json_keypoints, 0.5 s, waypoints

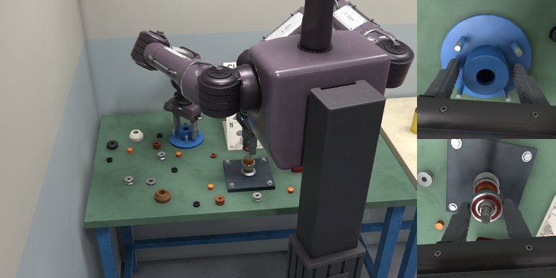R 300 59 118, 0 0 -100, 100 5 0, 41. L 571 195 34, 0 0 -100, 84 55 0, 68. Base. Camera -929 546 1047, 79 -23 -56, -29 -96 -2
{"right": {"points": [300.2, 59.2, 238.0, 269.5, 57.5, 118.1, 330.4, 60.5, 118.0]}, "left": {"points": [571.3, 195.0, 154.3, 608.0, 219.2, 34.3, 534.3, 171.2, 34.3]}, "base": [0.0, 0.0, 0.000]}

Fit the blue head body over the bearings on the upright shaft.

{"right": {"points": [299.7, 58.9, 213.6, 274.1, 57.7, 93.7, 325.3, 60.2, 93.6]}, "left": {"points": [570.1, 195.6, 154.0, 596.8, 212.4, 34.1, 544.1, 178.3, 34.0]}, "base": [-0.1, 0.1, 0.000]}
